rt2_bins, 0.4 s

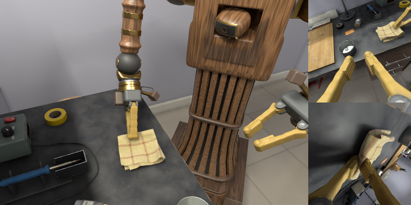R 571 -195 772, 64 34 -69, 51 50 71, 3. L 596 103 903, 52 -70 -50, -80 -60 0, 22. Camera 997 23 1261, -74 -27 -62, -36 93 2

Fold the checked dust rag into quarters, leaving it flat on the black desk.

0 120 121 132 128 128 128 213 128 128 128 128 128 128 200
